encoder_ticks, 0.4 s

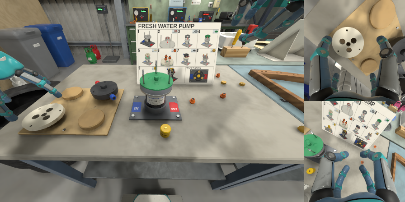R joints 63 68 -58 140 -136 81 12, 450 -215 287, 70 10 -71, -15 -95 -29, 40, tips 0 -27 123, 27 0 123, 0 27 123, -27 0 123. L joints 59 81 -78 120 -103 64 61, 384 357 122, 9 -3 -100, 99 12 9, 126, tips 0 72 123, 72 0 123, 0 -72 123, -72 0 123. Torso joints 534. Base. Head 1 42. Camera 160 1 314, 74 1 -67, 1 -100 0
2767,2821,1388,3636,506,2974,2187,40,0,-27,123,27,0,123,0,27,123,-27,0,123,2723,2974,1156,3411,878,2774,2746,126,0,72,123,72,0,123,0,-72,123,-72,0,123,534,0,0,2048,2056,2529

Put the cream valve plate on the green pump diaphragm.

2770,2822,1391,3637,512,2976,2186,41,0,-27,123,27,0,123,0,27,123,-27,0,123,2714,2951,1120,3339,909,2775,2716,126,0,72,123,71,0,123,0,-71,123,-71,0,123,531,0,0,2048,2056,2529
